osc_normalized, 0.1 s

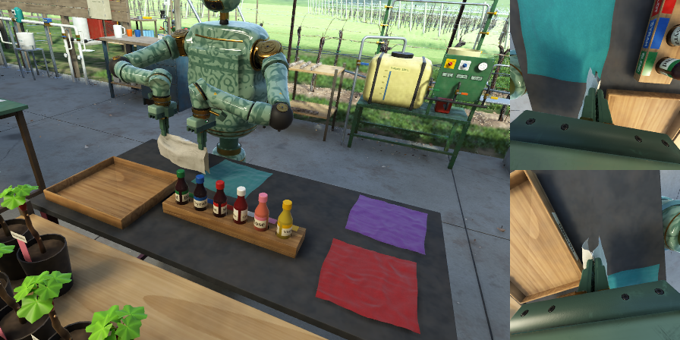R 367 -47 168, 0 1 -100, -100 -3 0, 2. L 364 154 165, 0 -1 -100, 100 2 0, 2. Base. Camera 1174 912 666, -74 -47 -48, -56 83 5

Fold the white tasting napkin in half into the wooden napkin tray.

[0.067, -0.080, 0.035, 0.005, -0.038, 0.012, 1.00, 0.053, -0.083, 0.039, 0.003, -0.036, 0.013, 1.00, 0.000, 0.000, 0.000]
